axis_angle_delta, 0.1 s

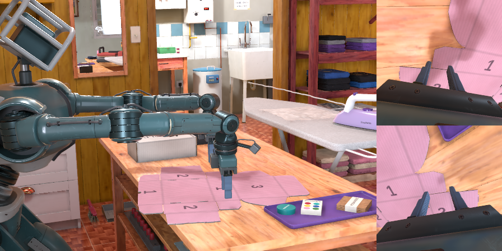R 620 -175 58, 2 12 -99, 1 -99 -12, 50. L 618 189 50, 1 -12 -99, -1 -99 12, 40. Base. Camera 411 -1720 577, 6 98 -20, 100 -7 -3

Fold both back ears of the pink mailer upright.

right position: 0.2 -0.2 -2.9; rotation: -0.38 0.88 0.28 1.1; gripper: 3.9
left position: 0.0 0.0 -2.4; rotation: -0.38 0.91 -0.15 0.7
base: 0.0 0.0 0.0
